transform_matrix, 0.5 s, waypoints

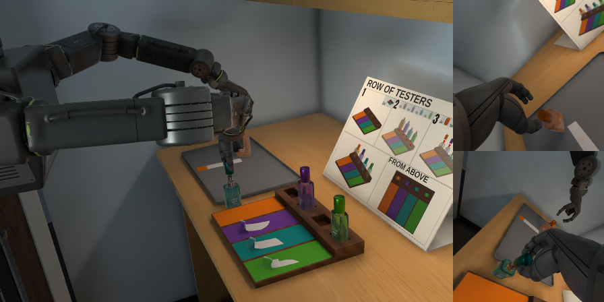R 497 134 127, 1 1 -100, 4 100 1, 17, tips 13 23 104, 21 53 105, 5 52 105, -8 36 47, -18 35 43. L 596 441 151, 0 0 -100, -100 -10 0, 39, tips 13 -14 104, 20 -65 105, 5 -66 106, -8 -33 56, -18 -33 50. Base. Camera 344 -901 604, 13 91 -39, 97 -19 -12
right matrix: -0.999 0.038 0.014 0.497 0.038 0.999 0.009 0.134 -0.013 0.009 -1.000 0.127; gripper: 0.017; thumb: 0.013 0.023 0.104; index: 0.021 0.053 0.105; middle: 0.005 0.052 0.105; ring: -0.008 0.036 0.047; little: -0.018 0.035 0.043
left matrix: 0.098 -0.995 0.000 0.596 -0.995 -0.098 0.002 0.441 -0.002 0.000 -1.000 0.151; gripper: 0.039; thumb: 0.013 -0.014 0.104; index: 0.020 -0.065 0.105; middle: 0.005 -0.066 0.106; ring: -0.008 -0.033 0.056; little: -0.018 -0.033 0.050
base: 0.000 0.000 0.000

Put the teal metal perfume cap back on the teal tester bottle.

right matrix: -0.999 0.046 0.023 0.497 0.046 0.999 -0.006 0.134 -0.023 -0.005 -1.000 0.117; gripper: 0.001; thumb: 0.013 0.033 0.101; index: 0.020 0.048 0.103; middle: 0.005 0.046 0.103
left matrix: 0.103 -0.995 0.001 0.596 -0.995 -0.103 0.000 0.441 0.000 -0.001 -1.000 0.152; thumb: 0.012 -0.013 0.105; middle: 0.005 -0.066 0.105
